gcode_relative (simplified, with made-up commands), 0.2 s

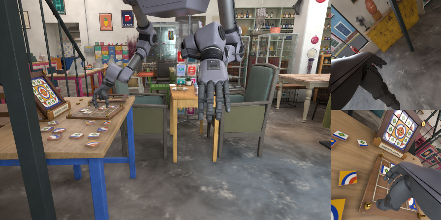R 87 -452 857, -3 5 -100, 27 -96 -6, 57, tips 15 11 124, 24 83 126, 5 83 125, -11 40 66, -27 38 59. L 280 320 1005, 0 0 -100, -86 -50 0, 96, tips 15 12 123, 26 -105 124, 5 -106 125, -16 -106 122, -40 -102 103. Base. Camera 783 589 1162, -75 -61 -27, -63 78 -1

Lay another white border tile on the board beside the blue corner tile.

T1 G91 G1 X31.5 Y34.1 Z-0.2 A-0.4 B-0.5 C18.9 S57.2
